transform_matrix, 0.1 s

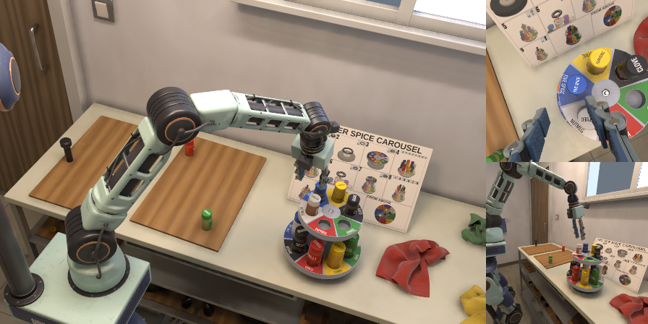R 471 -427 318, 31 -7 -95, -20 -98 0, 53. Base. Camera -556 -506 1302, 70 19 -68, 32 -94 6
matrix: 0.929 -0.200 0.312 0.471 -0.189 -0.980 -0.067 -0.427 0.320 0.003 -0.948 0.318; gripper: 0.053
base: 0.000 0.000 0.000

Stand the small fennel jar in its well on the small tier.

matrix: 0.925 -0.243 0.292 0.462 -0.234 -0.970 -0.065 -0.367 0.299 -0.008 -0.954 0.304
